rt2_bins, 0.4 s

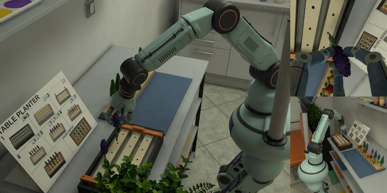R 506 374 188, 31 -1 -95, 94 -17 31, 19, tips 0 -17 147, 15 9 146, -16 9 147. Base. Camera 80 1215 981, 28 -76 -59, -94 -34 0

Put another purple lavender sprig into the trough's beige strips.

0 128 126 118 128 128 128 247 128 128 128 128 128 128 128 128 128 128 128 128
